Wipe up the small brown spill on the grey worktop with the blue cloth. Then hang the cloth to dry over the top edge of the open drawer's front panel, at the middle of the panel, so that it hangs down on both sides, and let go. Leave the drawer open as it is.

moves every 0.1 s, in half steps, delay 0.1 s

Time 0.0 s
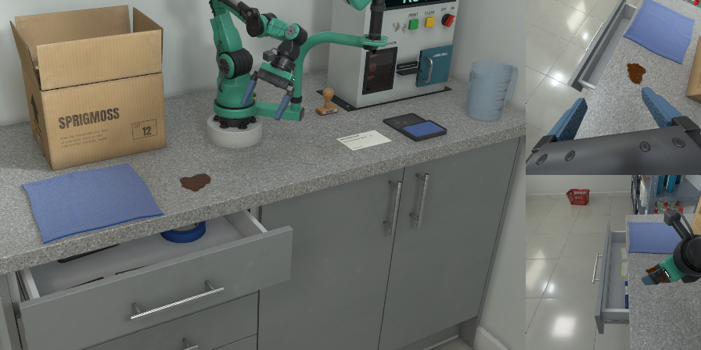C528 R504645591459581459414480547076

hold
R488504492499508496500
R470510483498518487500
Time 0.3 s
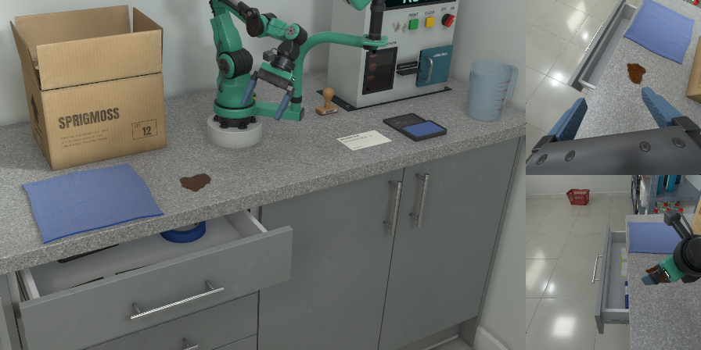C528 R503645590459582459414481548076

R447518469497532476500
R431526459495542467500
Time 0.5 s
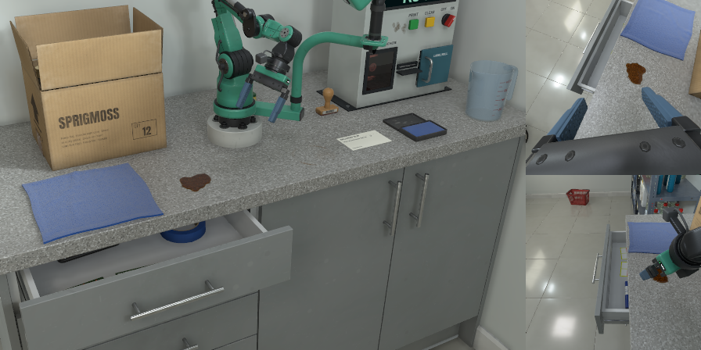C528 R498647587461584463419488557076

R419528449494550463500
R415528448492552462500
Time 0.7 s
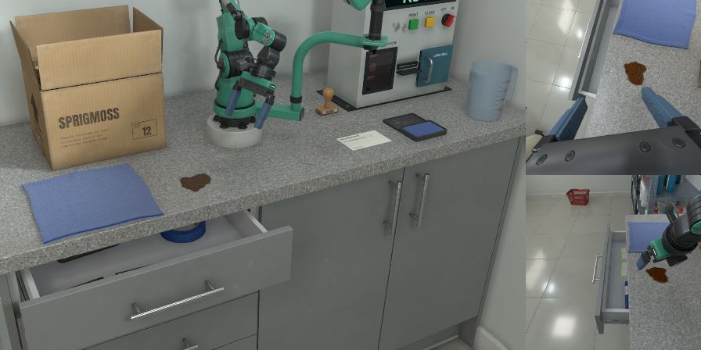C528 R490650582467589467429499570076

R415528448492552462500
R415530448494552463500
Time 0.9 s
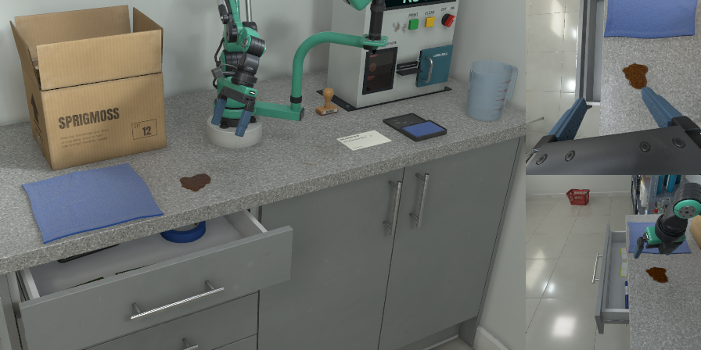C528 R482653577473592471443510582076

R416530446494554463500
R417528444492554462500
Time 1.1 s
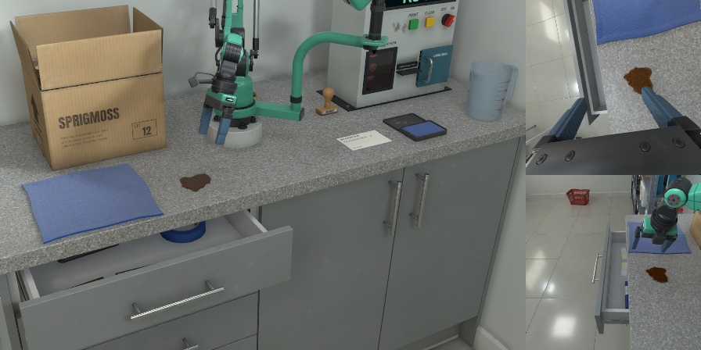C528 R471657570482595474467519592076

R417528444492552462500
R416528446495552461500
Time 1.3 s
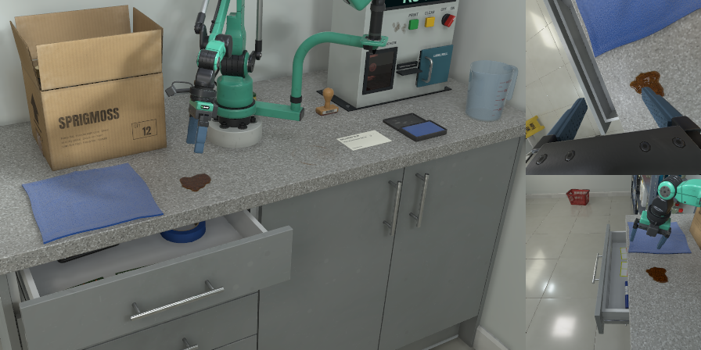C528 R465659566488596474482524595076

R416528446495552461500
R417528444493554460500
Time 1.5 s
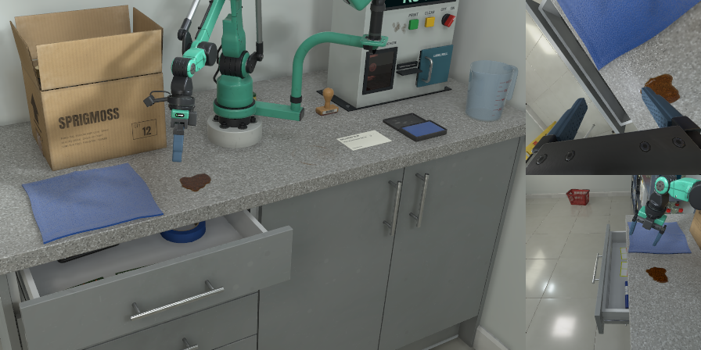C528 R456662560497596474503526596076

R419528444492552462500
R420528445494552463500
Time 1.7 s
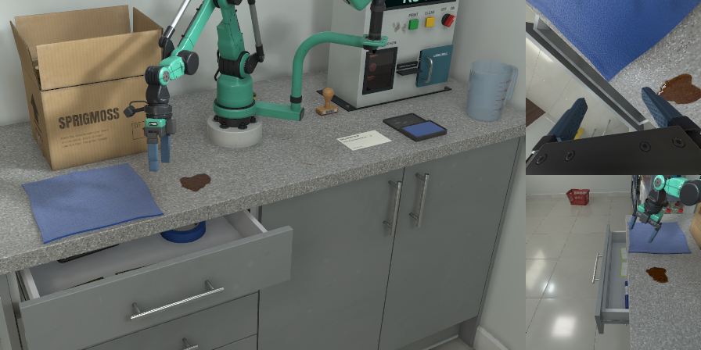C528 R446665553507595470530526592076

R426528447494552463500
R429530450494552463500
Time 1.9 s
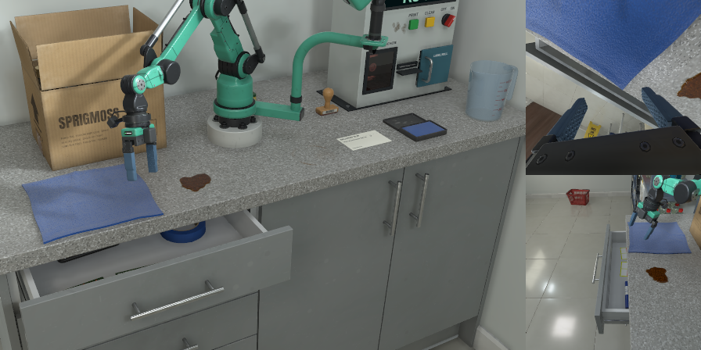C528 R440667549513594468545524586076

R435534453494550463500
R436544456494552463500
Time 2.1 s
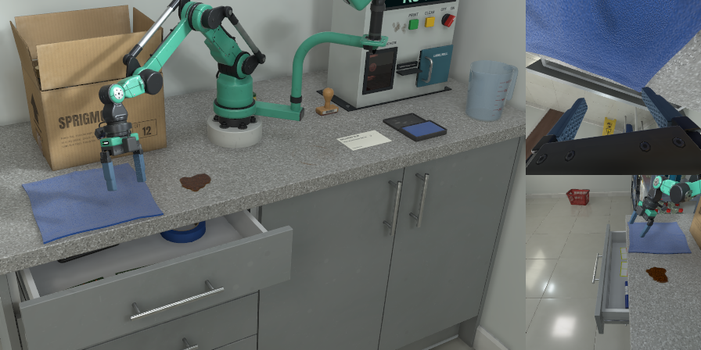C528 R433671544519591463562518576076

R443548460494550465500
R455544468495544469500
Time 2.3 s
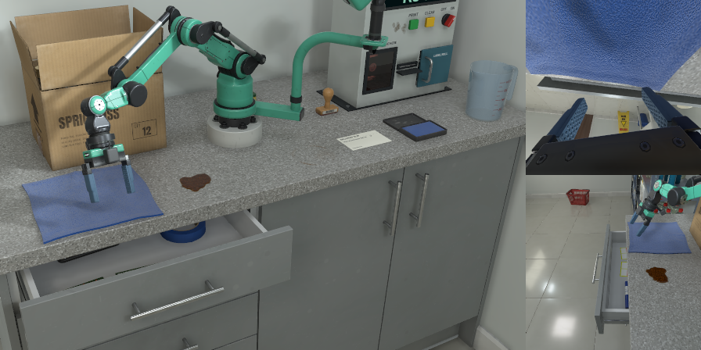C528 R427676540523587458577510563076

R470534476495534475500
R479526485497524482500
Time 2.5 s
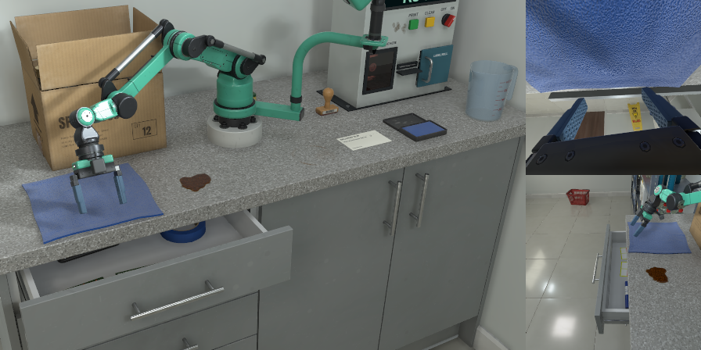C528 R423680537526584453585503552076

R490514493498514491500
R495506496
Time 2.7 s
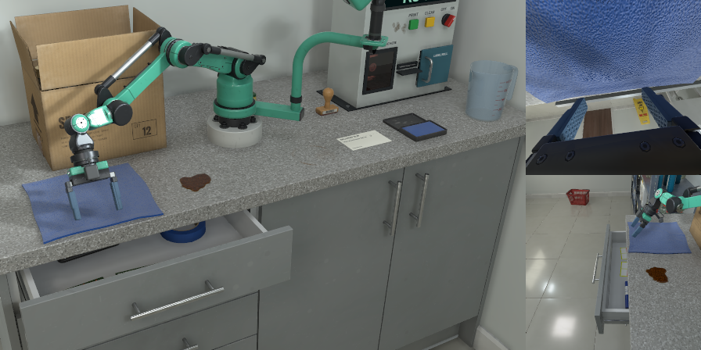C528 R422681536526583451588500547076

hold
hold
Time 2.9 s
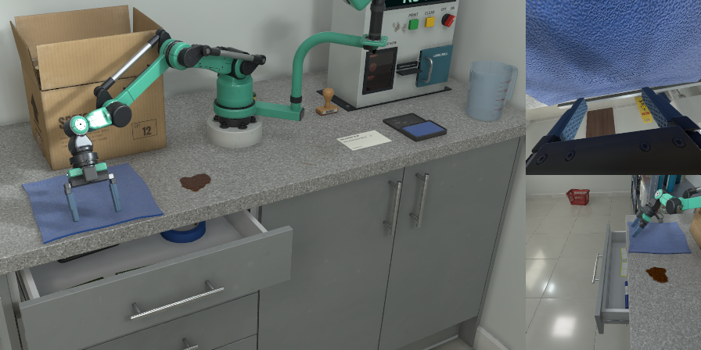C528 R422682536526583451589500547076

hold
R502502501
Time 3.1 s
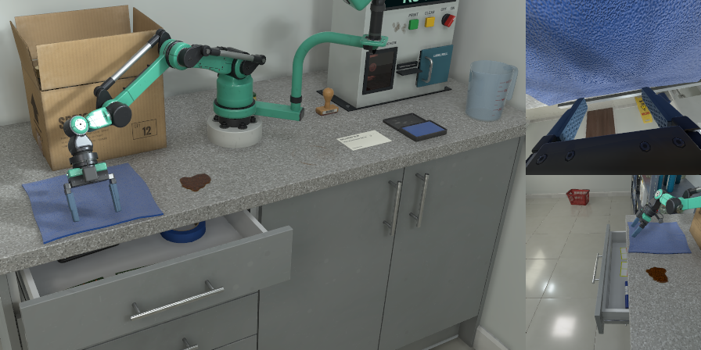C528 R422682536526583451588500547076

R501506502
R503510505
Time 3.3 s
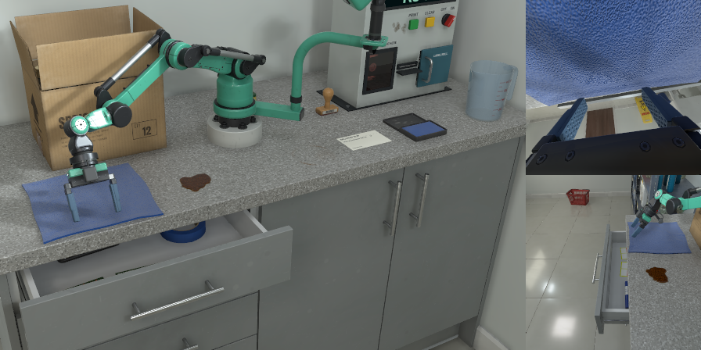C528 R422682537526583451588500547076

R502510507
R503510505
